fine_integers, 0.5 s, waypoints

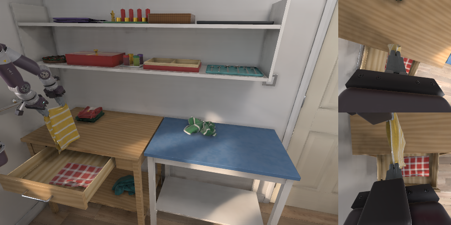R 418 -12 1089, 47 21 -86, 33 -94 -5, 3. L 556 29 1089, 30 5 -95, 31 -95 5, 2. Base. Camera -172 -1009 1537, 83 36 -42, 40 -92 1
41754,-1189,108903,-28665,-4670,-7699,266,55568,2945,108892,-30628,-5035,-4816,219,0,0,0

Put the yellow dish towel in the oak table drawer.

34296,6944,106792,-30015,-3151,-5320,0,48478,9412,106669,-31153,-3368,-3174,69,-5,24,-2
